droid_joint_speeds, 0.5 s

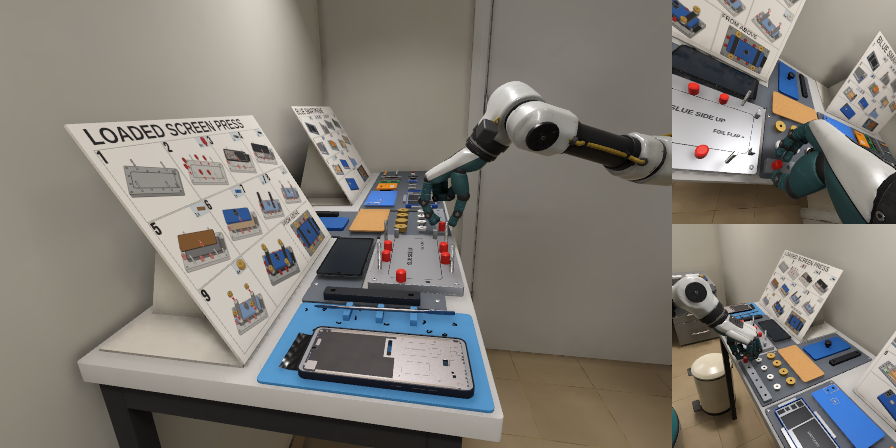R joints 15 50 103 28 -80 41, 494 -506 33, 0 0 -100, 85 -53 0, 19, tips 15 30 124, 24 64 125, 6 64 125, -10 40 66, -22 39 60. Torso joints 273. Base. Camera 651 146 240, 7 -95 -31, -100 -6 -6

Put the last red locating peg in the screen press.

[-0.01, -0.02, -0.02, -0.02, 0.02, -0.01, 0.88, 0.000, 0.008, 0.000, 0.000, -0.008, 0.000, 0.000, -0.011, 0.000, 0.000, 0.000, 0.000, 0.000, 0.000, 0.000, 0.000, 0.000, 0.000, 0.000]
